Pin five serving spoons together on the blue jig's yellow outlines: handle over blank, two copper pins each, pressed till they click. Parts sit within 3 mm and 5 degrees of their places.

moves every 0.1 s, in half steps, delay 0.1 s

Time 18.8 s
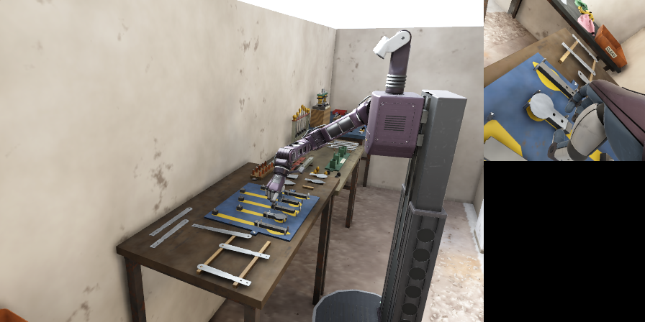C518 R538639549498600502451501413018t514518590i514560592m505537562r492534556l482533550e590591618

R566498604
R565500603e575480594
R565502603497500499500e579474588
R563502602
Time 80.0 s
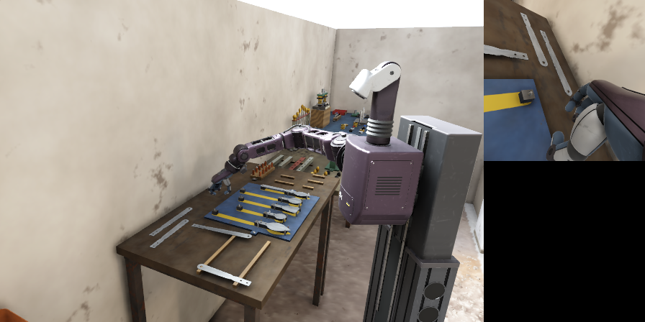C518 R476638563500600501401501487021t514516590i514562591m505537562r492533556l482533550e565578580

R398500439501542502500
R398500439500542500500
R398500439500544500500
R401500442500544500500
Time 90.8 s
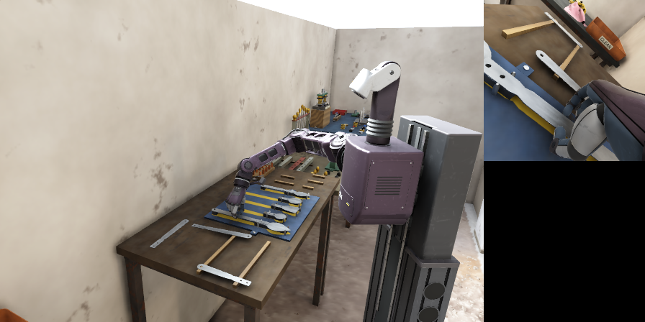C518 R498648536503600498451500413011t514523591i515553592m506538553r491536547l482535543e565582579

hold
Rt500502499i501497499
R501500497t499500500i500499500
Rt500498500i500502500
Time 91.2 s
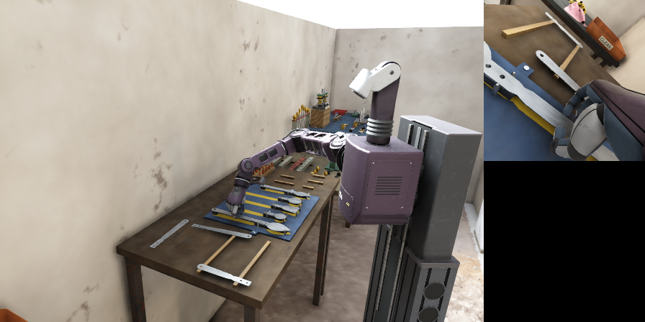C518 R498648536503600498451500413011t514523591i515553592m506538553r491536547l482535543e565582579

Rt499495500i499505500
Rt500493500i499509500m500499502r500500501l500500501
Rt500496499m500500505r500500503l501498502
Ri499504499m500500505r500499503l500498504
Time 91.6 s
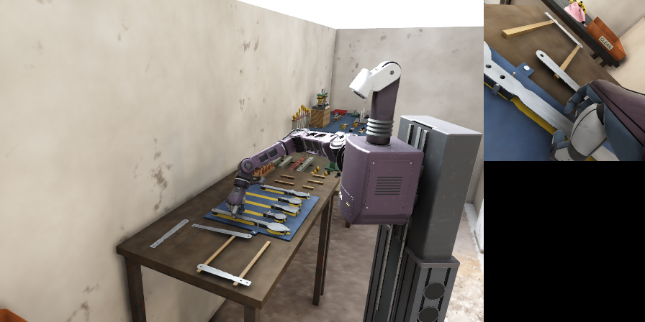C518 R499648536503600498451500413019t513517591i514560592m506537554r491536548l482535543e565582579

Rm500500505r500498505l500499503
R499490498m500499504r500498504
R497474497m500499503r500500503l501500501
R484458494500502500500m500500502r500500502l501500501
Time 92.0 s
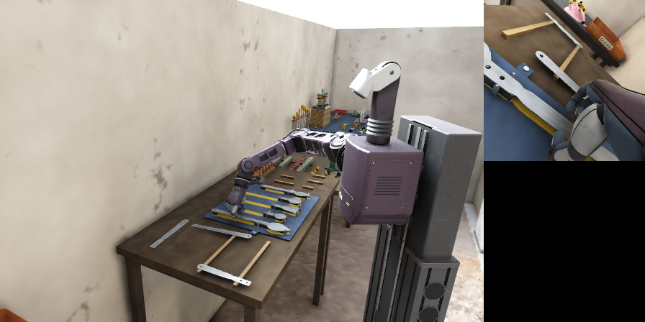C518 R498647536503600498451500413021t513516590i514562591m506537561r491534553l482533547e565582579

R469450487500506500500r500500502l500500501
R459456485500514500500l500500501e475490493
R463472485502528499500l500500501e483488496
R464488487502538499500l500500501
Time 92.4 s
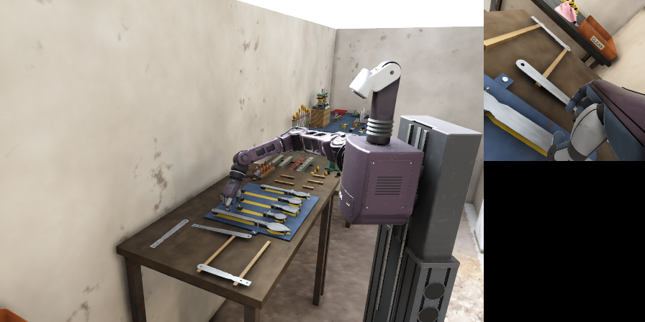C518 R492639534503600498446500416021t513516590i514562591m505537562r492534555l482533548e562580579

R461496484500544500500l500500501
R451498482501542502500l501500501
R443498479501542502500l501500501
R439498478503544501500
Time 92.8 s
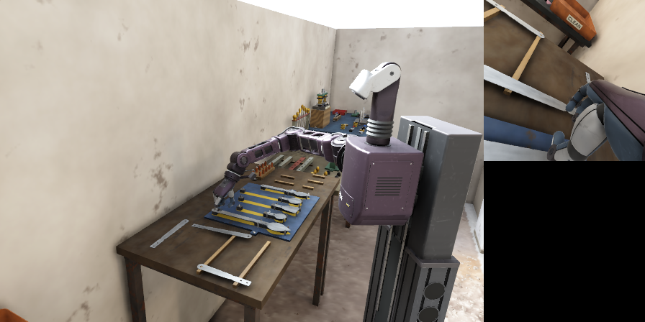C518 R484638531502600498425500434021t513516590i514562591m505537562r491534555l482533549e558580577

R439500478503544501500
R440500477503544501500
R439498478501544502500
R439498478501544502500
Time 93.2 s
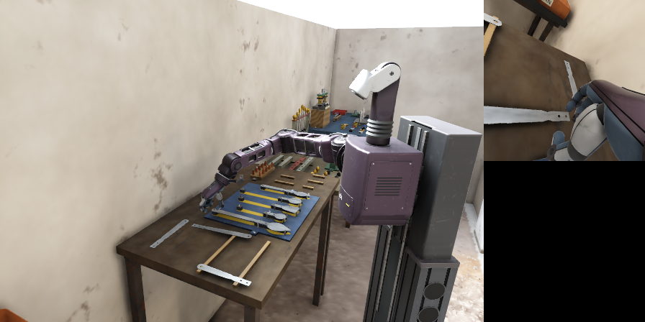C518 R472638527502600499409501459021t513516590i514562591m505537562r491534555l482533550e549581572

R439498478501544502500
R440500477501542502500
R441498479501542502500
R441500479502542499500e446504449
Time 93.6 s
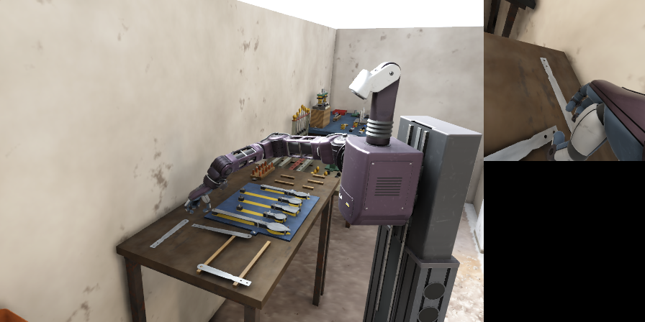C518 R459638523501600498401501487021t513516590i514562591m505537562r492534555l482533550e539583565

R441498479503544501500e446502445
R446500480503544501500e446502440
R453500481503544501500
R463502485501542502500
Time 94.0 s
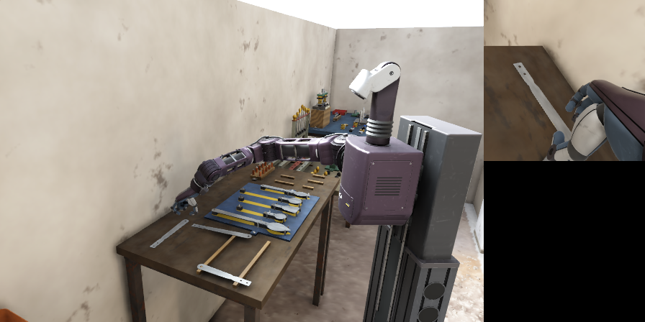C518 R448638519501600499401501516021t513516590i514562591m505537562r491534555l482533550e529584554

R471502488501542502500
R469512487503534501500
R455526482503522501500
R455540482503510501500
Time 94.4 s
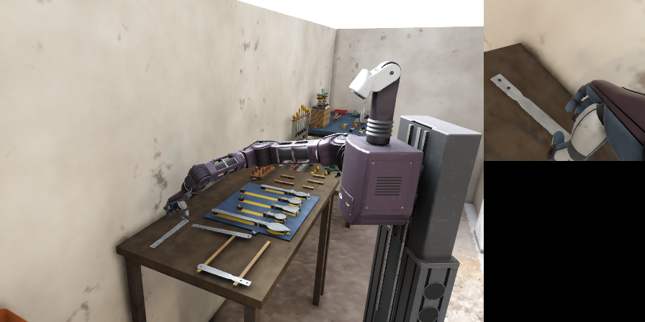C518 R441640517500600500409500541021t513516590i514562591m505537562r491534555l482533550e522586544

R471542488
R490534496
hold
hold
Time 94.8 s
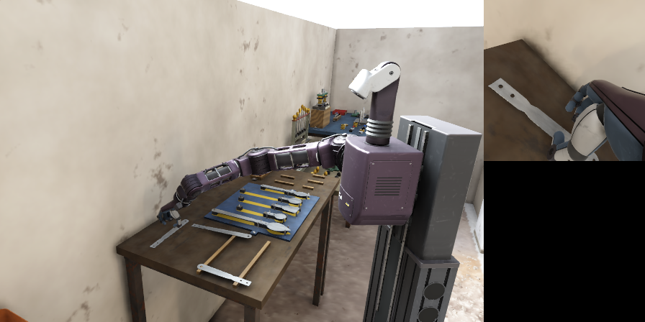C518 R436648515500600500410500543021t513516590i514562591m505537562r491534555l482533550e518590533

R501498497
hold
R502500499t500501500i500499500
R503510501
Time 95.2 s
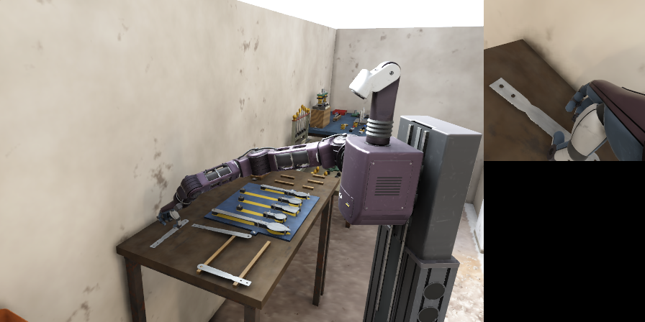C518 R435648515500600500410500543021t513516590i514562591m505537562r491534555l482533550e518590533

R503522503
R503530503
R503530501
R503524501
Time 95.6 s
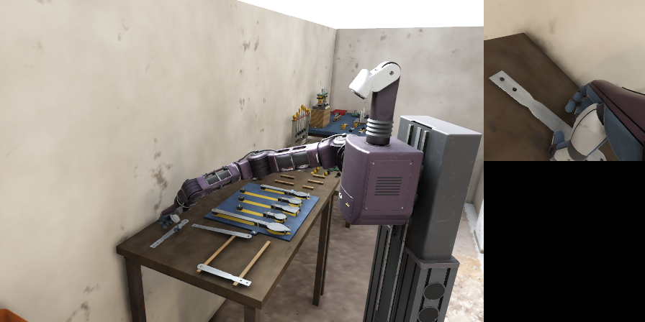C518 R436652516500600500410500543020t513517590i514561591m505537562r492534555l482533550e518592532

R502516499
R502506499
R501502497
Ri500501501
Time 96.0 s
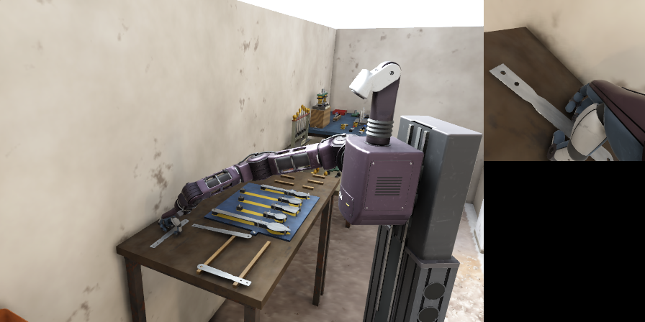C518 R436655516500600500410500543019t513517590i514561591m505537562r491534555l482533550e518594531

hold
hold
Rt501505500i500496501
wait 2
Ri500496500
Rt500502500i500496500
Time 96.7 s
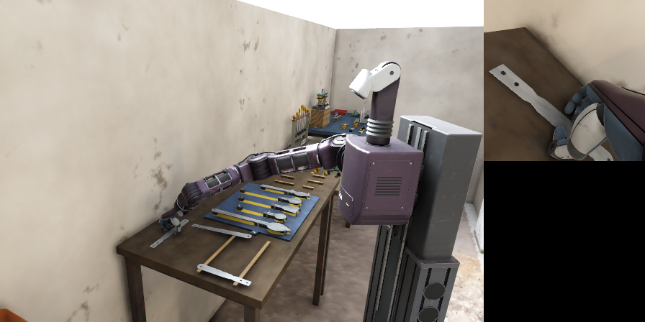C518 R435655516499600500410499543013t514522590i514558591m505537562r491534555l482533550e518594531

Rt500498500i501496500
Rt500497500i501496501
Ri500496501
Ri500496501
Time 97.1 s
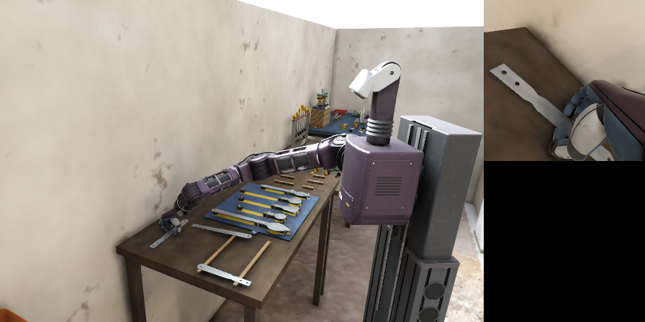C518 R435655516500600500410500543011t514521590i515553591m506537562r491534555l482533550e518594531

Rt500502500i499500500
Rt500505499i500498499m500500498r500500498l500500498
Rt500506498m500500497
R502500499i501496498r500500498l501500498
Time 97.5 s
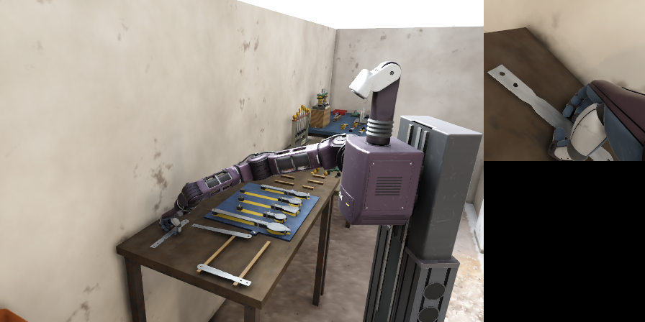C518 R436655516500600500410500543011t514521591i515552591m506537562r492534555l482533549e518594531

R502496499t500503498m500500497r500500498l501500498
R502488499r500500498
R502482499
R502474499m500500497r500500498l500500498
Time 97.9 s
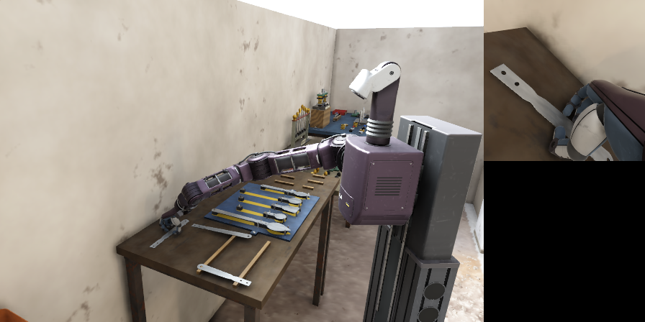C518 R436655516500600500410500543010t514523591i515553592m506537558r492534552l483533547e518594531

R501472497
R501472497
R502472499m500500498r500500498l500501498
R502478499e499482507
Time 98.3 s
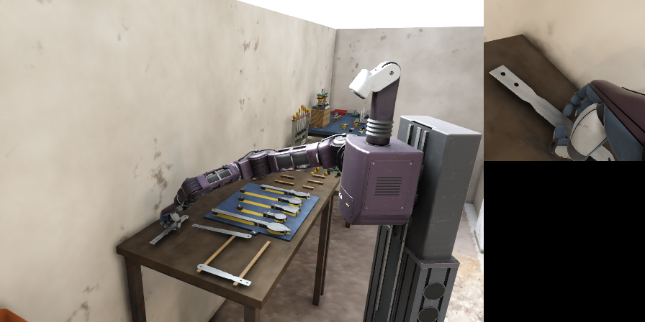C518 R436650516500600500410500543010t514523591i515553592m506537555r492534550l482533545e518592533

R504486498
Rm500501499r500501499l500501499
hold
hold
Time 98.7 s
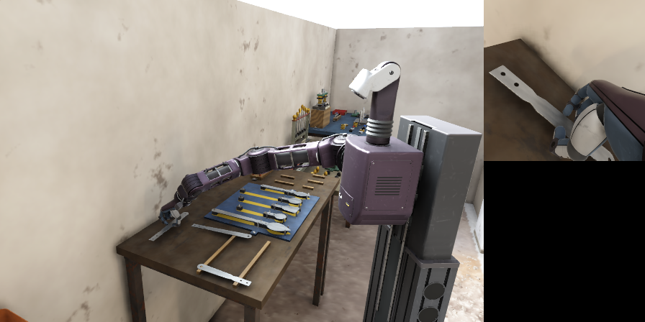C518 R436647516500600500410500543010t514523591i515553592m506537553r492534549l482534543e518589534

R502488499
R507476501r500501499
R517464508
R529462516
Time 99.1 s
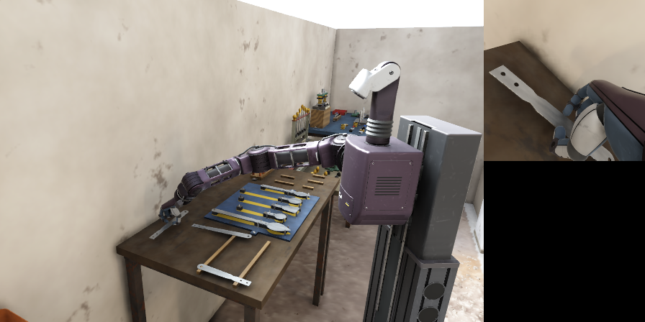C518 R436644517500600500410500543011t514523591i515553592m506538553r492535548l482535543e518588535

R540466522499494498500
R545476524499488498500
R545484524499476498500
R542492523500466500500
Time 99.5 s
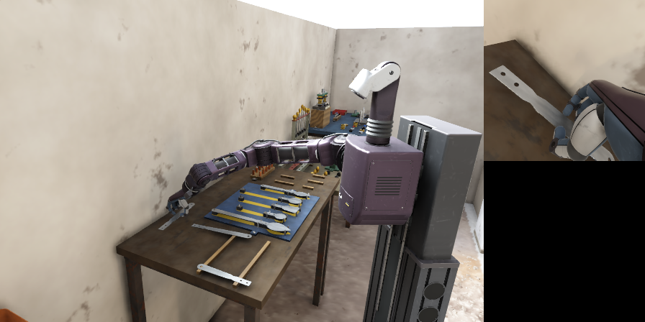C518 R444639521500600500408500538011t514523591i515553592m506538553r492536547l482535543e523586545

R551494528500460500500
R562496534499460498500
R574498542499460498500
R578498545497460499500
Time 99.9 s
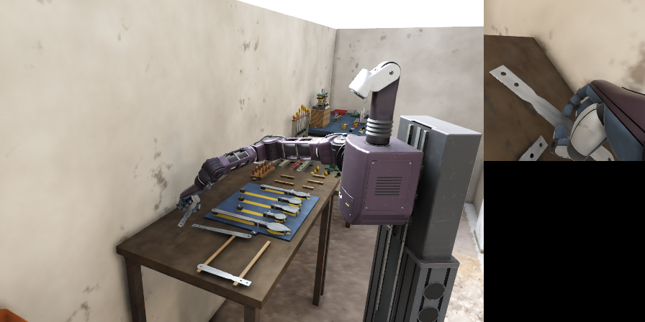C518 R454638527501600500401501513011t514523591i515553592m506538553r492536547l482535543e532584558

R579498547497460499500e580480566
R580498546499460498500e579474558
R580498546499458498500e580478551
R580498546499458498500
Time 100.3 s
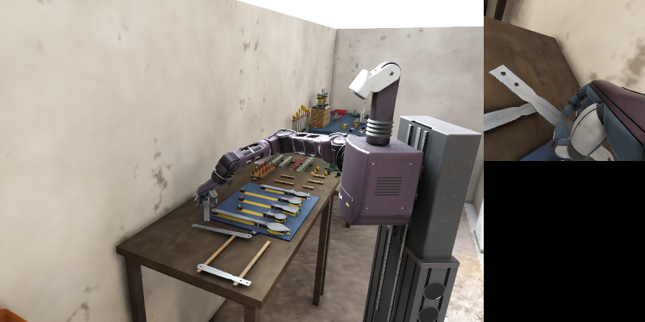C518 R469638537501600500401501486011t514523591i515553592m506538553r492536547l482535543e548581571

R581498548499460498500
R581500548500460500500
R580500546499460498500
R579500547499460498500
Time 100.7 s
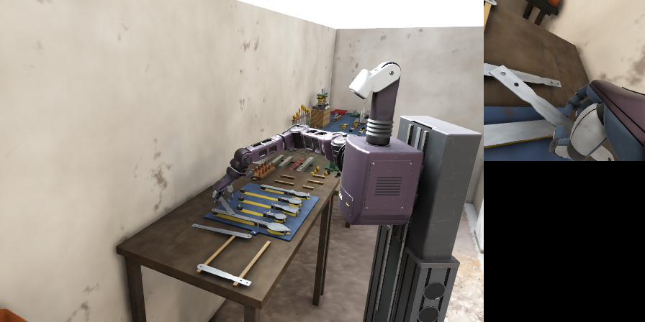C518 R485638547501600500409501459011t514523591i515553592m506538553r492536547l482535543e563578579

R581500548499458498500
R579498549499458498500
R580498546499460498500
R579498547499460498500
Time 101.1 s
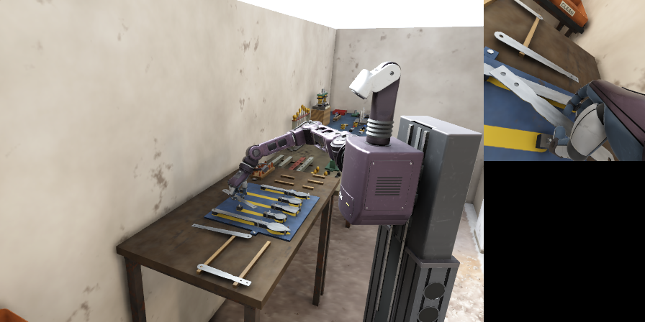C518 R500638556502600500423501436011t514523591i515553592m506538553r492536547l482535543e577575583

R578500545499460498500
R573500543500458500500
R555500531500462500500
R535504520499468498500
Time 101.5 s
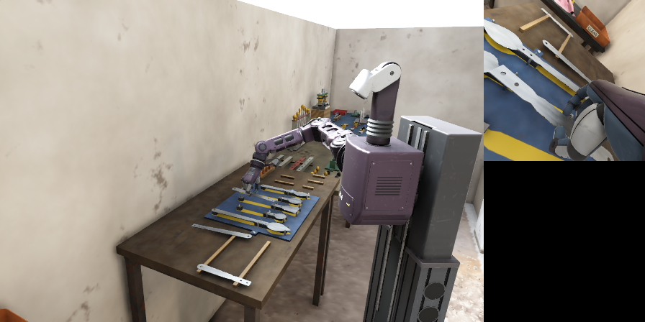C518 R515638565502600500443501418011t514523591i515553592m506538553r492536547l482535543e586571584

R529514516501480497500
R531526517
R526528515
R514526507
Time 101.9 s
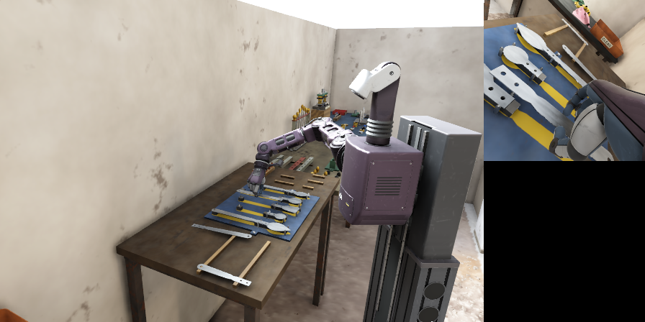C518 R521641569502600501453502412011t514523591i515553592m506538553r492536547l482535543e588571584

R504516500
hold
hold
hold
hold
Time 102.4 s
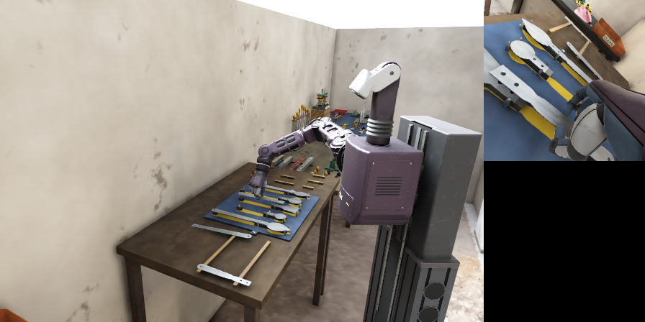C518 R522644570503600501453502412011t514523591i515553592m506538553r492536547l482535543e588571584

hold
R497500499
R497500497
hold
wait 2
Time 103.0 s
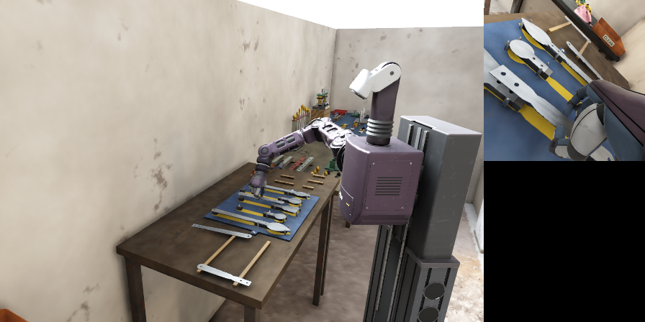C518 R522645570503600501453502412011t514523591i515553592m506538553r492536547l482535543e588571584

R499502498499500503500
R499508498
R501510497
R501510497
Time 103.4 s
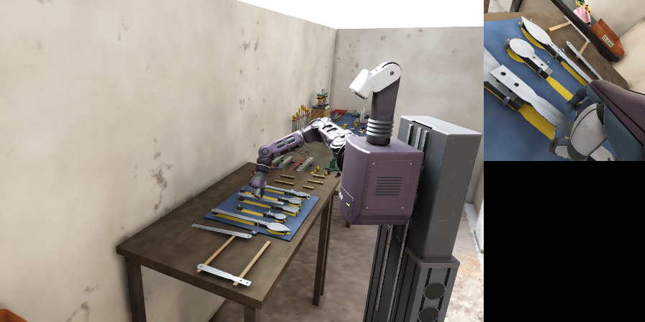C518 R522646570501600500453501412011t514523591i515553592m506538553r492536547l482535543e588571584

R501508497
R499508498
R499508498
R499506498
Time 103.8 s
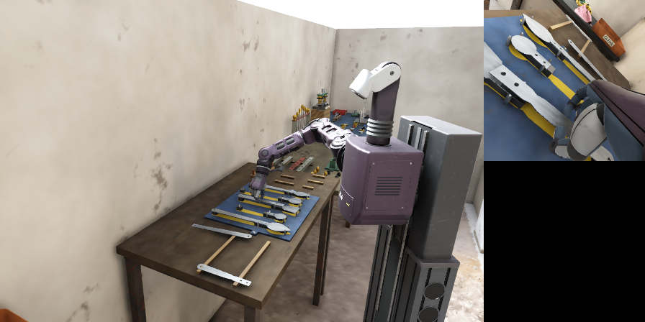C518 R522647570501600500453501412011t514523591i515553592m506538553r492536547l482535543e587572584

R501504497
hold
hold
R499490498498500496500
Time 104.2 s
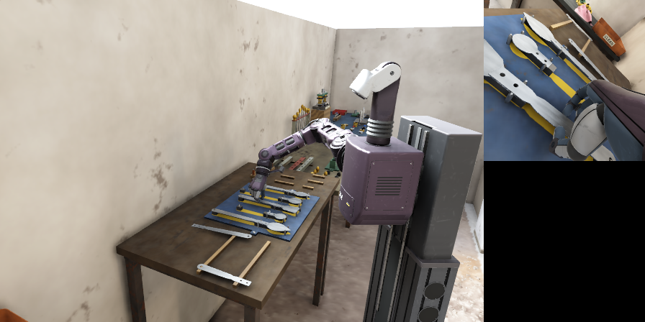C518 R522648570501600500453501412011t514523591i515553591m506538553r492536547l482535543e587572584

R499480498499500494500
hold
R499494498501500497500
R499504498
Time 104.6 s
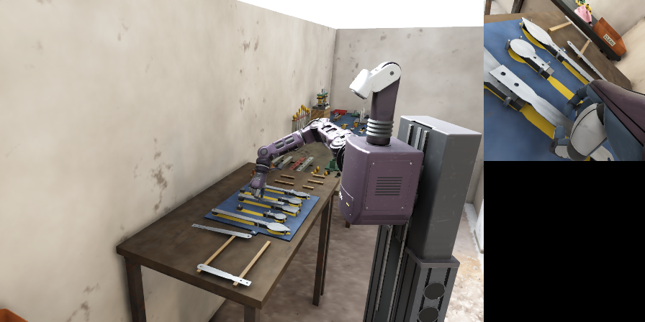C518 R522646570504600500453502412011t514523591i515553592m506538553r492536547l482535543e587572584

R499506498
R501506497
R501506497
R499506498
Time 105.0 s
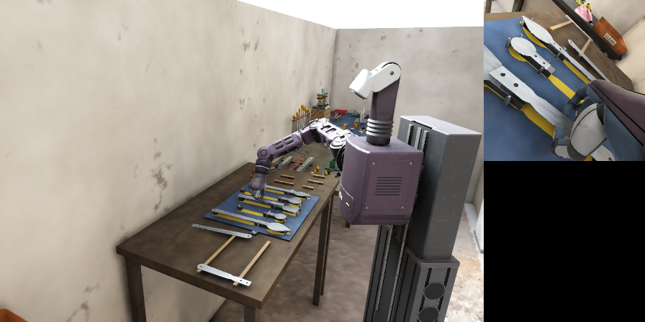C518 R522647570505600500453502412011t514523591i515553592m506538553r492536547l482535543e586572584

R499506498
hold
hold
hold
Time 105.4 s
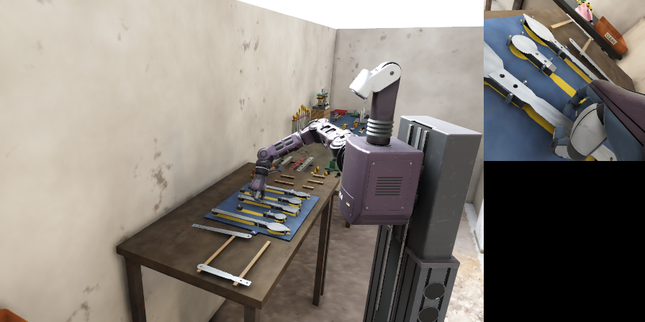C518 R522648570505600500453502412011t514523591i515553591m506538553r492536547l482535543e586572584

Rt499502499i500496498
R499500498t500501500i500498500
Rt500499500i500501500
Rt500496500i500504500
Rt500494501i500506500
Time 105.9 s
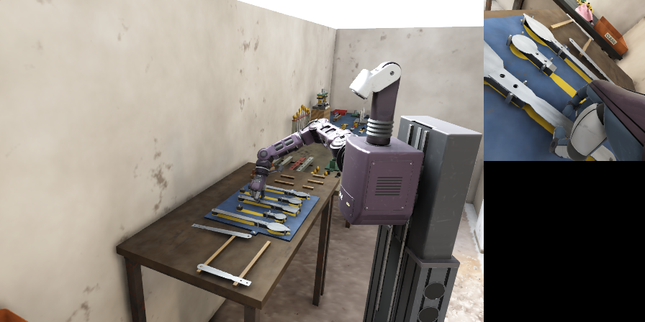C518 R522648570505600500453502412011t514522591i515553592m506538553r492536547l482535543e585572584

Rt499495500i499508500m500499504r500500501l500500502
Rm500500505r500498505l500499503
Rm500500505r500500504l500498505
R500496496m500500505r500499503l500499503
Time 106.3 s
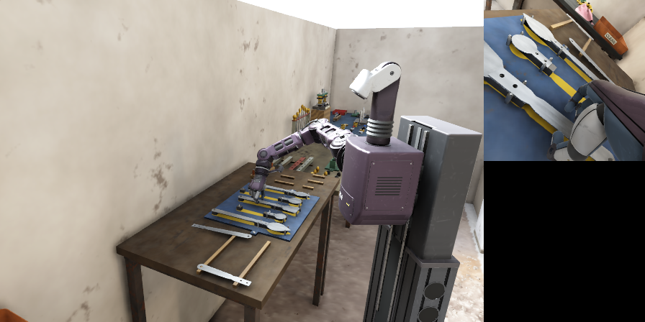C518 R522648570505600500453502412021t514516591i514561592m506537556r492535549l482534544e585572584

R500484496r500500502
R498466490m500499503l500500501
R492452471r500500503l501500503
R484446446
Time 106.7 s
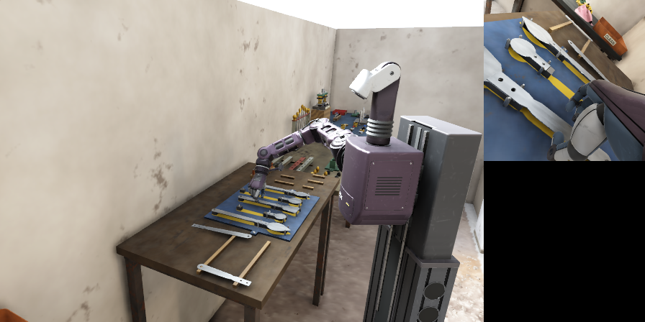C518 R522646569505600500453502412021t513516591i514562592m506537561r492534553l482533547e587572584

R475460415498500501500
R466480395
R464496385499500503500
R463500383499500503500
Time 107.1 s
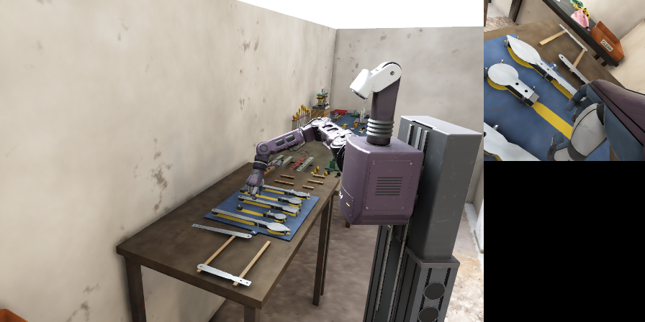C518 R518638555504600500453502412021t513516591i514562592m506536562r492534555l482533550e586571584

R465500382497500503500
R465498382
R465498382e430520488
R465498382499502503500e420518480
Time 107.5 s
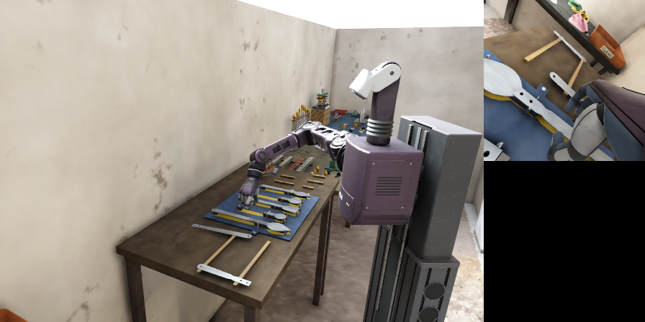C518 R511638533503600499453500412021t513516591i514562592m506536562r492534555l482533550e575576582

R464498385e415518473
R465500382497500503500e412522466
R465500382
R466500384497500503500
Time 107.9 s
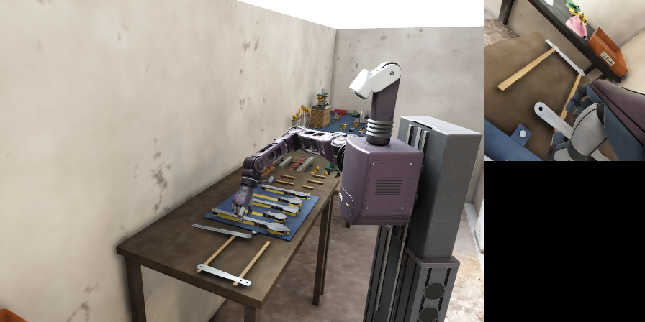C518 R504638510501600498453499412021t513516591i514562592m506536562r492534555l482533550e558580577

R466500384
R466500384499502503500
R466500384499502503500
R466498384
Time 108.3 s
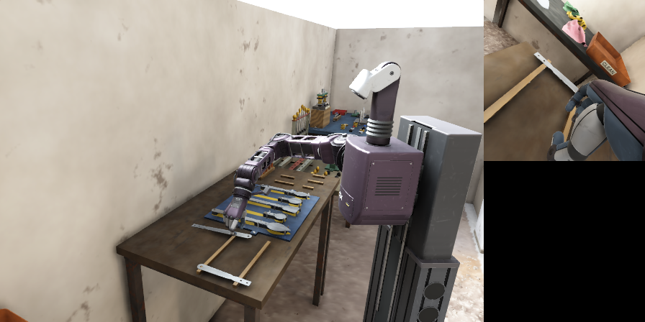C518 R497638487500600497453497412021t513516591i514562592m506536562r492534555l482533550e540585565

R468500383497500503500e427516414
R466502384
R471514395497500503500
R476524412499500503500
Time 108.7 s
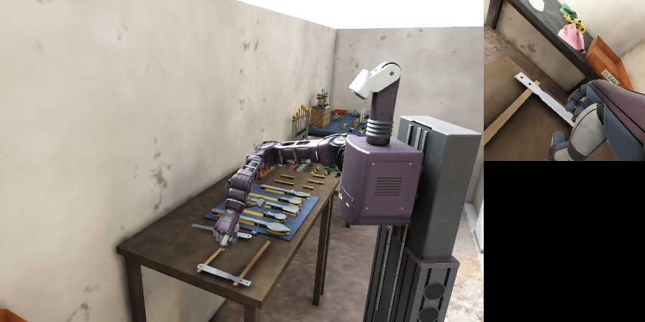C518 R490638464499600496453496412021t513516591i514562592m506536562r492534555l482533550e525588548

R485532443
R492532471
R498522490
hold
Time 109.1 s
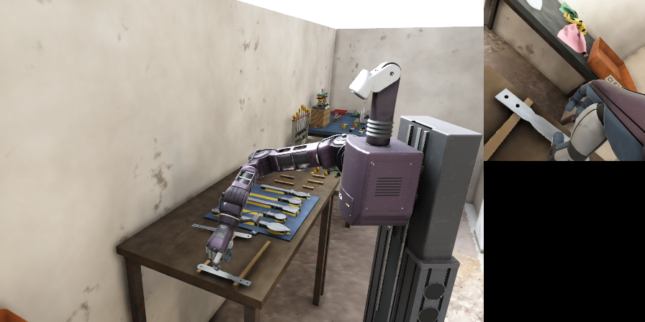C518 R486644452498600495453495412021t513516591i514562592m506536562r492534555l482533550e520593537

hold
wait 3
R504500498
hold
hold
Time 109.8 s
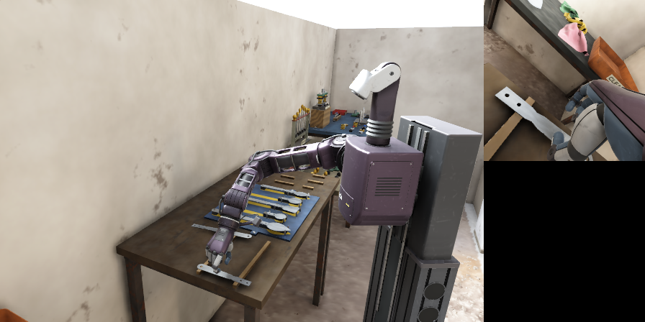C518 R486645451498600495453495412021t513516591i514562592m506536562r492534555l482533550e520594537

hold
R502510499t501501500i500499500
R501522502
R502530504
R501530502
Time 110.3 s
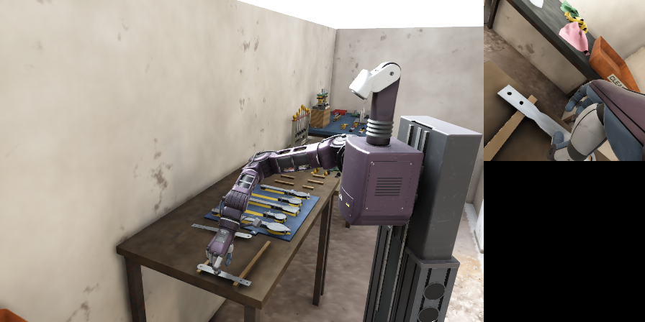C518 R486647452498600495453495412020t514517591i514562592m506536562r492534555l482533550e521595537

R502524499
R501516497
R501508497
hold
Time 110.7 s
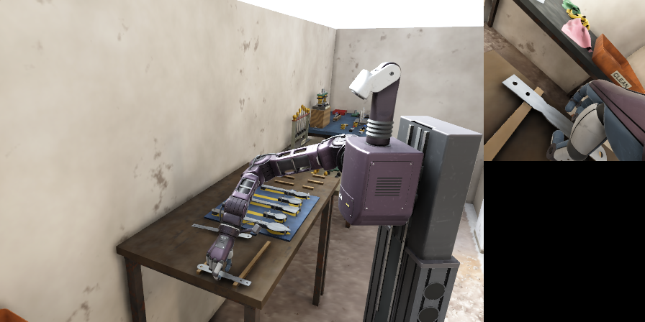C518 R486652452498600495453495412020t514517591i514561592m506536562r492534555l482533550e522598536

hold
hold
Rt500505499i500495500
hold
Ri501495500
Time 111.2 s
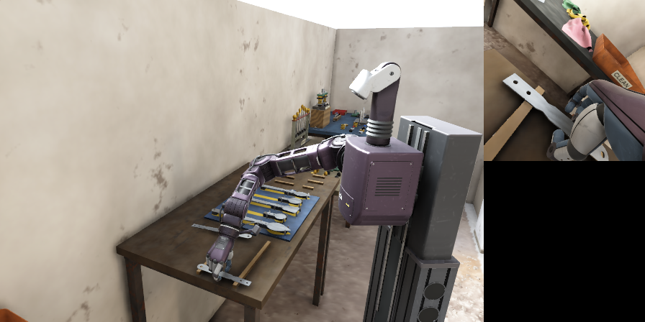C518 R486652452498600495453495412016t514519591i514559592m506536562r492534555l482533550e522598536

Rt500502500i501495500
Ri500495500
Rt500502500i500495500
Rt500499500i500499500
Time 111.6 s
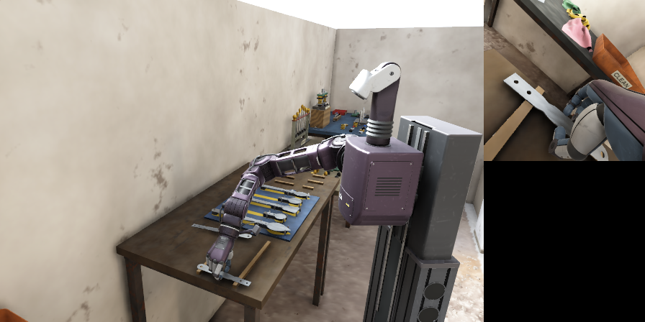C518 R486652452498600495453495412011t514522590i515554592m506536562r492534555l482533550e522598536

R502500499t500502499i500498498m500500498r500500499l500500498
R502498499m500500497r500500497
R502496499t501504499i501496499l500500498
R501490497t500503499m500500497r500500498l500500498
